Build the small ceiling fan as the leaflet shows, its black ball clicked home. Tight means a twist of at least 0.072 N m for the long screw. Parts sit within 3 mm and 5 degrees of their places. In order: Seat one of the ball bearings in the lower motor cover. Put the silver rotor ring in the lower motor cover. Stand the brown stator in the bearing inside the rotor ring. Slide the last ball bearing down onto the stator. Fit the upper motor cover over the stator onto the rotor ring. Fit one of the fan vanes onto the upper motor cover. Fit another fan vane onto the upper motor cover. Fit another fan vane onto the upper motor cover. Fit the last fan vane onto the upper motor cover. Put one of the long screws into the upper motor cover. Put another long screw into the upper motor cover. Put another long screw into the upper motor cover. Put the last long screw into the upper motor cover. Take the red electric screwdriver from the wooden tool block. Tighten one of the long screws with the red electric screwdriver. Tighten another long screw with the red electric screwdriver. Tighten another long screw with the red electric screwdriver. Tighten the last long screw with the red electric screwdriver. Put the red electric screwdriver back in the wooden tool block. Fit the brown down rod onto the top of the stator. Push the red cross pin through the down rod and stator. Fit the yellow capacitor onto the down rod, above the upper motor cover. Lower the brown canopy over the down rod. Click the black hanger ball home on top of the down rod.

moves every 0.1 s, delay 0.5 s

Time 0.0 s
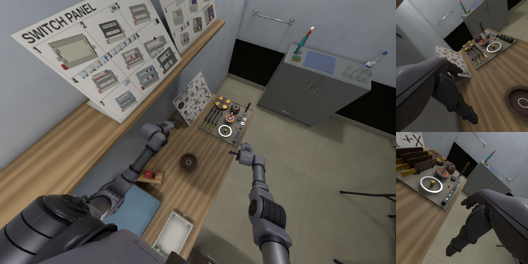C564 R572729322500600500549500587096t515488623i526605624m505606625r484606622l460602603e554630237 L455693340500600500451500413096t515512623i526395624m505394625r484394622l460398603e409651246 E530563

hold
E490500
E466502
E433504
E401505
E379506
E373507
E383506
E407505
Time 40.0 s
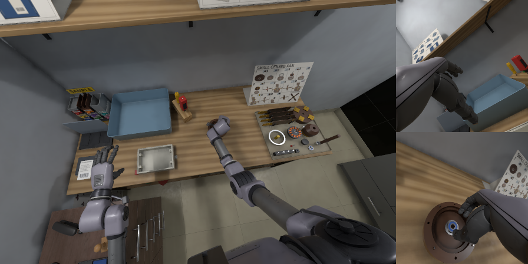C566 R536713359495600503536499593041t515519624i523575625m505575625r489540566l473538560e545645257 L410646282490571570510571430096t515512623i526395624m505394625r484394622l460398603e440645156 E482566

Rt501455485i505543481m500546485r495568543l491547544
Rt501468483i503526486m500537483r493582521l483581520
Ri501513491m500521488r494565495l484577490
Rm500510493r497528491
Rt500497496r499513492
Rl499504495
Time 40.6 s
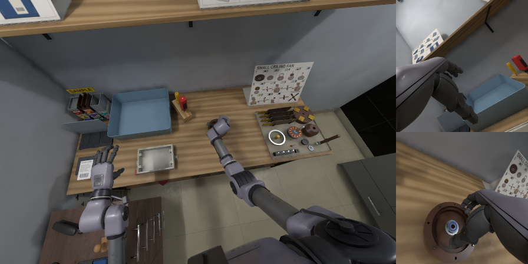C566 R536713359495600503536499593090t514495624i526604621m505595624r489543585l473536571e545645257 L410646282490571570510571430096t515512623i526395624m505394625r484394622l460398603e440645156 E482566

R500498500t500501500i500498503m500497503r500499502l500498502
R502488500t500505503i499494506m500493506r501493507l501495507
R507477499t500507506i499491508m500490508r501489510l502492510
R519472496500497500500t500505504m500494505r501495504l502493508
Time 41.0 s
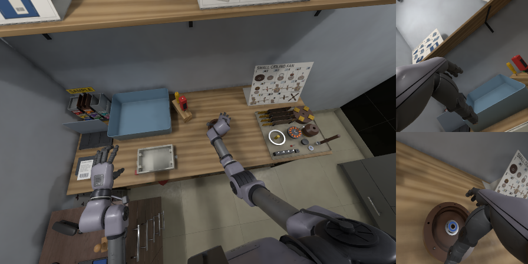C566 R536713359495600503536499593096t515463608i529631605m505632607r482627606l456621587e545645257 L410646282490571570510571430096t515512623i526395624m505394625r484394622l460398603e440645156 E482566

R533473493500495499500t500504505i499493505m500495504r501495504l501497503
R544480492499494499500t500504504m500496503l501498502
R549489491499493499500i500498501m500499500
R551496491500492499500t499506504i500497501m500499500
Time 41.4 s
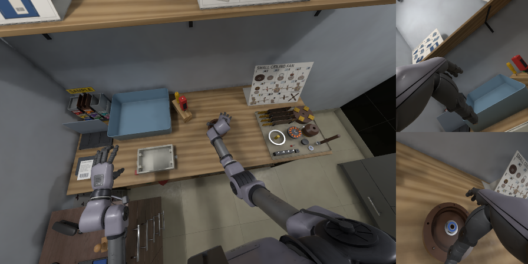C566 R536711359495600503536499593096t515464608i529630607m505630609r482629606l456622586e546645256 L410646282490571570510571430096t515512623i526395624m505394625r484394622l460398603e440645156 E482566

R551499490500493500500t499501501i500499501m500499501
R551500490499493500500t500501500m500499501
R551499491499493499500t500504501i500497501m500498501
R551500491500493499500t500498499i500501500m500501500
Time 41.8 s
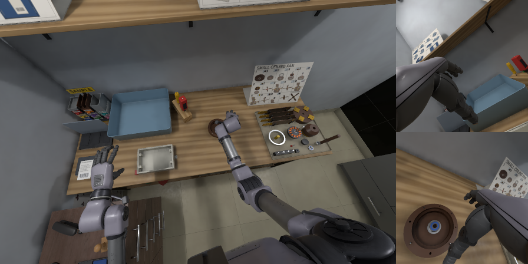C566 R549700356496600502531499595096t515471614i528621614m505622615r482621613l457616593e556649251 L410646282490571570510571430096t515512623i526395624m505394625r484394622l460398603e439644156 E482566

R551500490500493499500i500501500m500500501
R552500490500493499500
R551499491500493500500t500499499
R550500491500493500500
